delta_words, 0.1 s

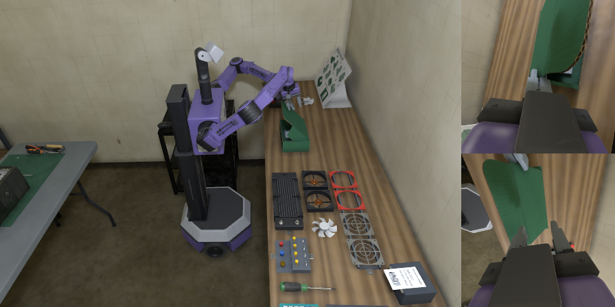R 276 909 1536, 27 96 12, 96 -27 -1, 50. L 289 1015 1674, 44 67 -60, -83 56 2, 7. Base. Camera 1964, -5 62 78, 100 8 0

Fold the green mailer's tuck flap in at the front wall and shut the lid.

R right 2 down 3 away 63 tipnear 7 cw 2 tipleft 2 L down 4 tipleft 1 close 1 B500500500
